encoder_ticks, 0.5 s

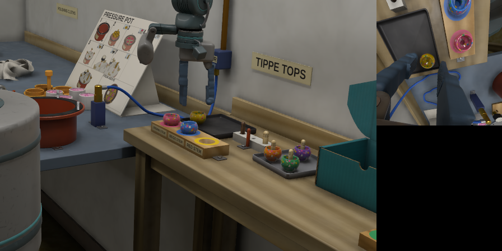R joints 3 50 87 0 44 -44, 652 -37 69, -1 0 -100, -65 76 1, 48. Torso joints 255. Camera -554 -955 442, 77 58 -28, 61 -79 5
2087,2612,3036,2048,2548,1545,48,255

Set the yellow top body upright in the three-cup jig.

2087,2633,3015,2047,2542,1545,48,255
